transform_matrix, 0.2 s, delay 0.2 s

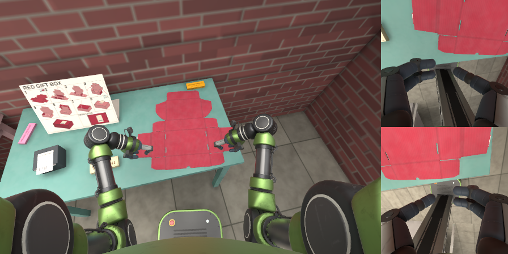R 425 -182 173, -1 22 -98, 4 -98 -22, 30, tips 0 -24 130, 12 23 131, -12 23 131. L 413 206 175, 3 -20 -98, 5 -98 20, 30, tips 0 24 129, 12 -23 131, -12 -23 131. Base. Camera 103 -8 948, 50 -2 -87, -4 -100 0
right matrix: 0.999 0.036 -0.006 0.425 0.037 -0.976 0.216 -0.182 0.002 -0.216 -0.976 0.173; gripper: 0.030; thumb: 0.000 -0.024 0.130; index: 0.012 0.023 0.131; middle: -0.012 0.023 0.131
left matrix: 0.998 0.054 0.030 0.413 0.059 -0.978 -0.202 0.206 0.019 0.204 -0.979 0.175; gripper: 0.030; thumb: 0.000 0.024 0.129; index: 0.012 -0.023 0.131; middle: -0.012 -0.023 0.131
base: 0.000 0.000 0.000

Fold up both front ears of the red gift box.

right matrix: 0.999 0.037 -0.005 0.424 0.037 -0.976 0.214 -0.180 0.003 -0.214 -0.977 0.174; index: 0.012 0.023 0.130; middle: -0.012 0.023 0.130
left matrix: 0.998 0.053 0.032 0.412 0.059 -0.977 -0.204 0.208 0.020 0.206 -0.978 0.175; index: 0.012 -0.023 0.130; middle: -0.012 -0.023 0.130
base: 0.018 -0.023 0.003
